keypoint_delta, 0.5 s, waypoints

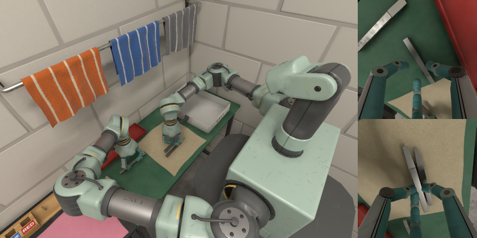R -55 769 587, 0 100 0, 9 0 -100, 7, tips 0 -10 144, 13 10 147, -7 -2 142. L -240 758 477, 0 100 0, -74 0 68, 40, tips 0 28 146, 24 -14 146, -24 -14 146. Base. Camera 1625, -2 72 70, 100 3 0

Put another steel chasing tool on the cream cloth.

R499505499500500496499500505t500514491i476482481m520496487 L500500500503500497497500503t500500500i500500500m500499500 B500500500
